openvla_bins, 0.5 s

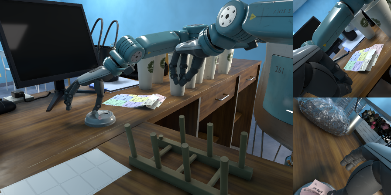R -185 32 680, -19 96 21, -97 -15 -18, 61, tips 15 19 125, 21 96 126, 4 96 125. L 93 -49 611, -21 81 55, 56 56 -62, 0, tips 13 -38 124, 22 -47 125, 4 -49 125. Camera 1242, 0 -95 -30

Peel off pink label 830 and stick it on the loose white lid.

126 129 128 128 128 128 164 128 128 128 128 128 128 128 128 128 128 128 128 128 128 128 0 128 128 128 128 128 128 128 128 128
